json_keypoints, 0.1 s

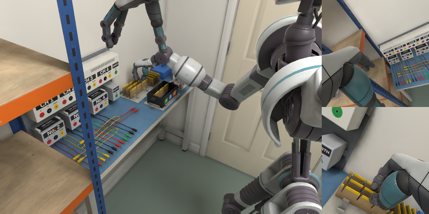R 745 -523 914, 20 -5 -98, 94 -26 21, 12, tips 21 42 153, 29 74 155, 6 74 155. L 495 152 1417, 0 0 -100, -100 0 0, 119, tips 21 14 152, 30 -130 154, 6 -130 154. Base. Camera 273 730 1651, 20 -79 -58, -96 -28 4
{"right": {"points": [720.4, -517.2, 1031.5, 729.9, -519.2, 910.8, 759.7, -527.3, 917.5], "thumb": [21.1, 42.1, 153.3], "index": [29.4, 73.9, 154.8], "middle": [6.1, 74.3, 154.6]}, "left": {"points": [494.9, 151.6, 1536.6, 425.2, 151.6, 1416.8, 564.2, 151.6, 1416.5], "thumb": [21.4, 13.5, 151.9], "index": [30.0, -129.6, 153.6], "middle": [5.8, -130.1, 154.5]}, "base": [0.0, 0.0, 0.000]}

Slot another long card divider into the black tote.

{"right": {"points": [720.1, -516.2, 1007.8, 729.7, -518.3, 887.2, 759.4, -526.4, 893.8], "thumb": [21.3, 42.4, 153.3], "middle": [6.1, 73.8, 154.6]}, "left": {"points": [495.4, 151.6, 1536.6, 425.6, 151.7, 1416.8, 564.6, 151.6, 1416.4]}, "base": [0.1, -0.2, 0.000]}
